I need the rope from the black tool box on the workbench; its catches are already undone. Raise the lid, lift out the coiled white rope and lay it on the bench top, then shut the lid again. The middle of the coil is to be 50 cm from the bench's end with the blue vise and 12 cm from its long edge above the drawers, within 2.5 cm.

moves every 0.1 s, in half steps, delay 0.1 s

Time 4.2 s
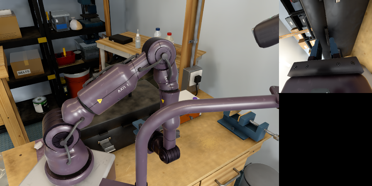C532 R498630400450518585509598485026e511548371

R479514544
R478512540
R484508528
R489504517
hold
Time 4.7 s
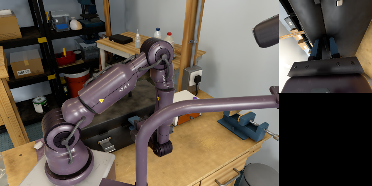C532 R493632409449518584509598485026e511549376

R498500502
R500500500500500500474
hold
hold
hold
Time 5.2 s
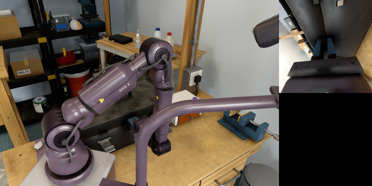C532 R492633410449518584509598485010e510550377

hold
R500484502495500497500
R498462502486500491500
R496440509476500487500
R493426514469500482500
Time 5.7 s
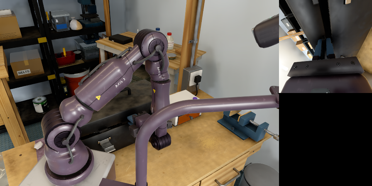C532 R492628411450525583513597478010e507544376

R488418521467500481500
R484418528466500479500
R481422535467500481500
R476426540467500481500
R473430545466498479500
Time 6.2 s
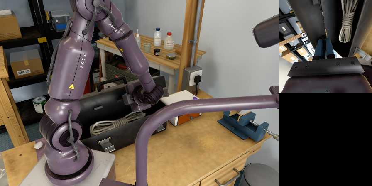C532 R488607417457557571529582451009e474518367

R470434550466500479500
R468440557466500479500
R464446559467500481500
R463452564467498481500
R460458567467498481500
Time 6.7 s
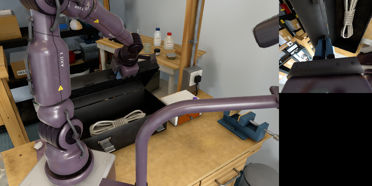C532 R480590431471583548542556429008e457512354

R459466571469498482500
R457474573469498482500
R455482574469498482500
R456490576469498482500
R455498574470498484500
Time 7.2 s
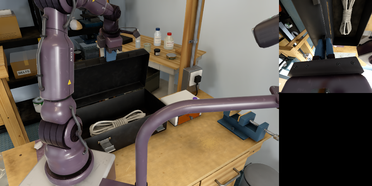C532 R469582450489597520550523416009e457515367

R457504573470498484500
R461510564475498487500
R468512550479498490500
R479510534487498495500
R488508517493498497517
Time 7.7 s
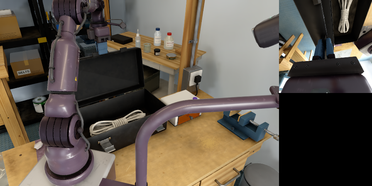C532 R459584466504600495551494414009e455526392

R495504507
R498502500500500502500
R502500500500500502500
hold
hold
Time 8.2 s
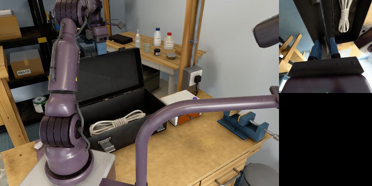C532 R458584468505600493551492415026e454529396

R502496500
R502470498
R506448490500500500540
R522464462502500502540
R538502434505500503540
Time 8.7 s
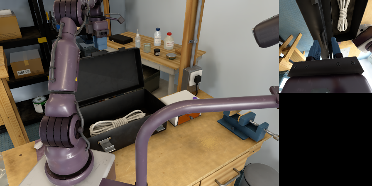C532 R459577466504600494552492415044e454528395

R540540425505500503523
R536566432
R533578439502500502500
R532582441503500503500
R530584442
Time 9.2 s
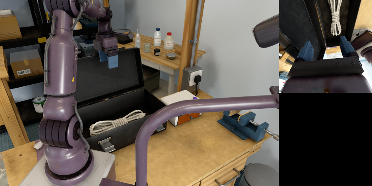C532 R469591448502600497552497415078e457519380

R528586444502500502500
R523588450
R521592456502500502500
R515594468
R512594479
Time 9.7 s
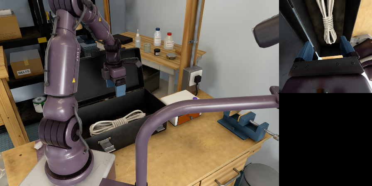C532 R476615435500600500552500414078e460519378

R508580488
R503560493
R500532498
R500510500
hold
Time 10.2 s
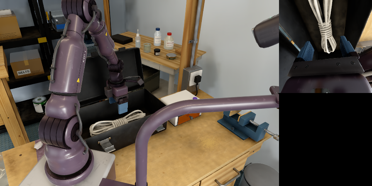C532 R477631433500600500552500414078e463524388

hold
R500524500
R500550500
R498570500
R498578500
R500576500
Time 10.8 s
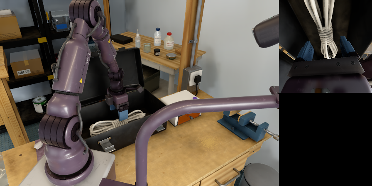C532 R477643433500600499552499414078e465529394

R500566500
R500550500
R500534498
R500516500
hold
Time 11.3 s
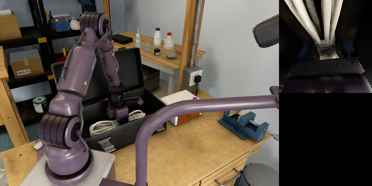C532 R477657432500600499552499414078e468539404

hold
R500500500502500500460
R500500500500500500460
R500500500500500500460
R500500500500500500460
R500500500500500500490
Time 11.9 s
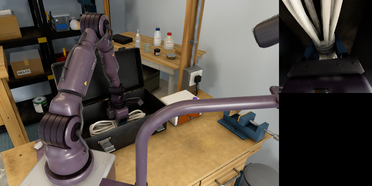C532 R477657432500600500552500414052e468539404

R500500500500500500490
R500500500500500500490
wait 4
R500474500
R500444500
R500416502
R500400500
R502392498
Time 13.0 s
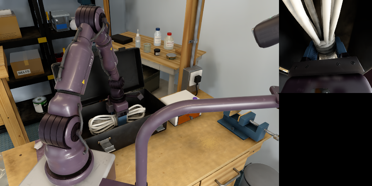C532 R477647432500600500552500414052e466532398

R508396492
R526408480
R545426463
R564454446
R576478437
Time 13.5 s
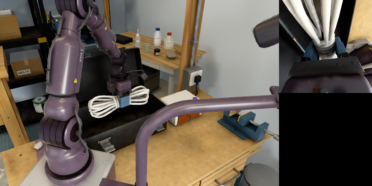C532 R482621428500600500552500415052e463519379

R579492435
R579498435
R581500432
R581498432
R581498432
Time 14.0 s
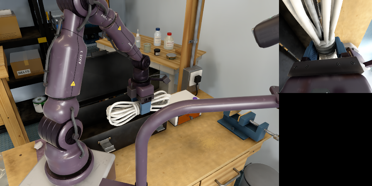C532 R503619411500600500552500415052e468517371

R579504435
R574522438
R567542444
R548568460
R528588477
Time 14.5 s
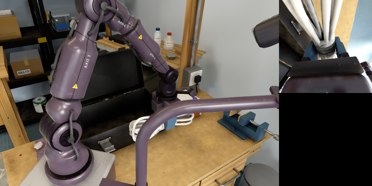C532 R524624394500600500552500415052e478520370

R510596490
R503592497
R498574500
R498554500
R498528500
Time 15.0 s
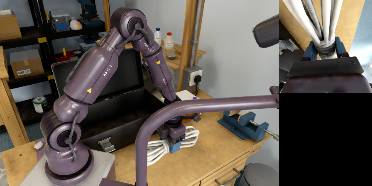C532 R527647391500600500552500414052e494532377

hold
hold
hold
R500514500
R500530500
R500530500
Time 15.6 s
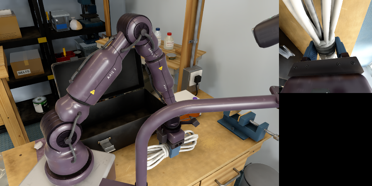C532 R527652391500600500552500414052e497536379

R500520500
R500512502
R500508502500500500520
hold
hold
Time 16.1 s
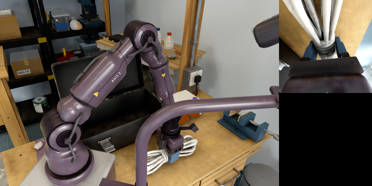C532 R527658391500600500552500414064e501540380

hold
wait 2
R500466500
R500430500
R498404502
R495396505500500500460
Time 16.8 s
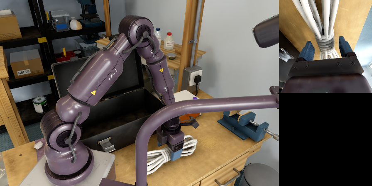C532 R527651391500600500552500415072e496535379

R483394516500500500460
R472400529498500500466
R459412544
R447422557498500498500
R439432563
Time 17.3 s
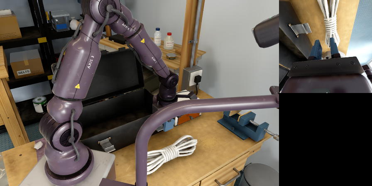C532 R521624397500600500552499415027e477520372

R435438566498500500500
R436442568496500501500
R436442570496500499500
R434444570
R434444569
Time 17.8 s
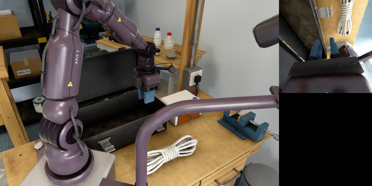C532 R504607415502600497552496415027e464516368

R436442568498500498500
R436442568
R436444570498500498500
R436444570
R434444569498500500500
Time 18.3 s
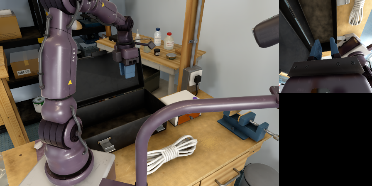C532 R487591433503600495551494415027e459516370

R434444570498500500500
R435450574498500498500
R436460578
R439472582
R441482583e496542573
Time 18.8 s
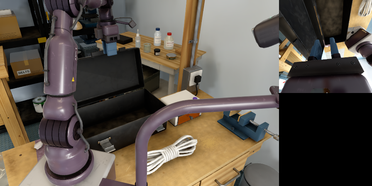C532 R469578452504600492551491415027e456520382

R451492573
R465500555
R480502531
R494502512
hold
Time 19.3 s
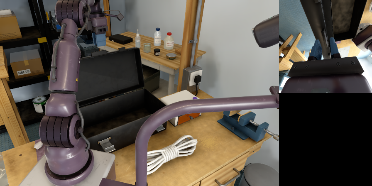C532 R457575468504600492551491415027e455530397

hold
R502518500
R502536500498500498500
R502540500
R500534500
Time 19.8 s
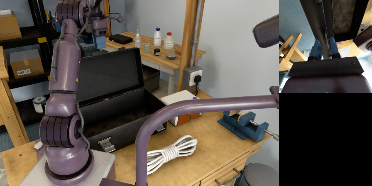C532 R457579468505600492551491415027e455530397

R500522498
R500512500
R500506500
hold
hold
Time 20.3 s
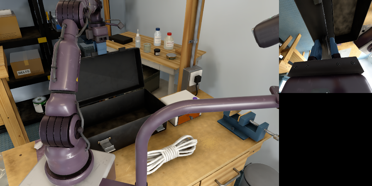C532 R457585468505600492551490415027e455530397

R500498500500500500474
hold
hold
hold
R500500500502498502500
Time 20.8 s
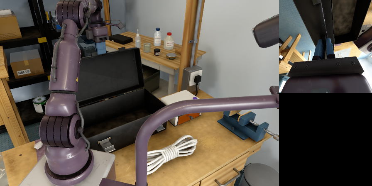C532 R458585468505599491551490415010e455530397

R509494486510498506500
R521490466519498510500
R531488448526498515500
R539490436528498516500
R541496429531498518500
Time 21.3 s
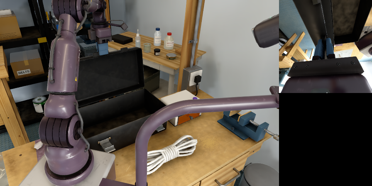C532 R461583462498600503551503414009e457523386

R543502429533500517500
R542510431533500517500
R542516431531498518500
R540524433531498518500
R539530436533500519500
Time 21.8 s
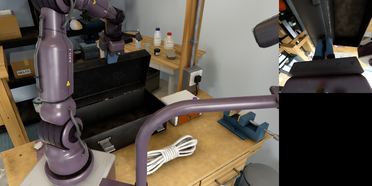C532 R473584443482593530548536420009e457513362

R537536438533500519500
R536542441531500518500
R533548445531498518500
R531554448531498518500
R530558452529498518500
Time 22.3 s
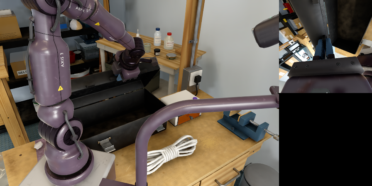C532 R482594427467575556539566435008e458513355

R527564455529498518500
R524568460529500518500
R521572465528498516500
R518576471526498517500
R515578476526498517500
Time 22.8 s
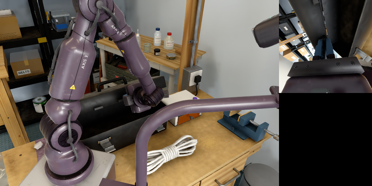C532 R490611415456549575525587458009e479520368

R511574483526498517500
R506570488524498515500
R503556493519498512500
R502540498512500508500
R500524500507500505500
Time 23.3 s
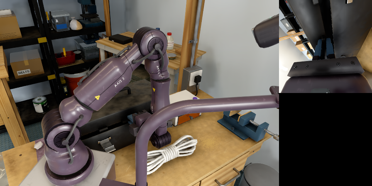C532 R492629410450521584511598482009e508544375

R500514500502498502517
hold
hold
hold
hold
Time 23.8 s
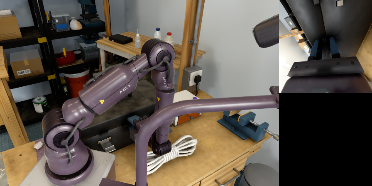C532 R493633410449517584509599486026e511550375

hold
R515490474498500500540
R530476450495500497540
R534448453486502491540
R530420471476500485540
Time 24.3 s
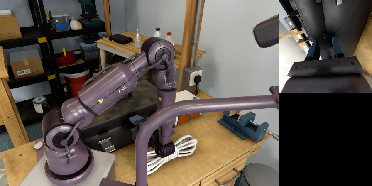C532 R496630405449519584510598484049e511547372

R527406482471500482526
R525410484470500484500
R519424485475500487500
R514442489481500490500
R507468496490500494500
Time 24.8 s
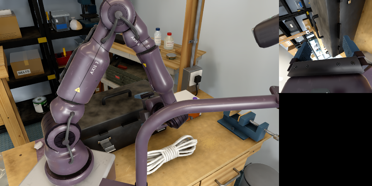C532 R503609399454546576523589461094e486522364

R504490499
hold
hold
hold
hold
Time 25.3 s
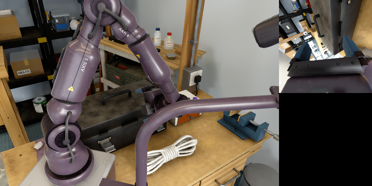C532 R504605398456550574526586457094e481519362

hold
hold
hold
hold
hold
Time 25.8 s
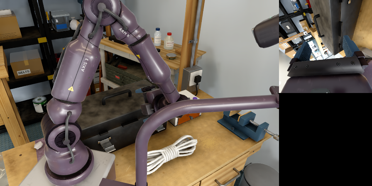C532 R504605398456550574526587457094e481519362

hold
hold
hold
hold
hold
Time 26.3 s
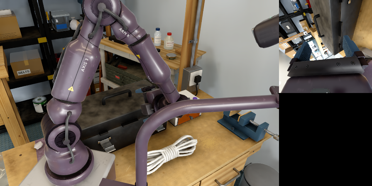C532 R504605398456550574526587457094e481519362

done
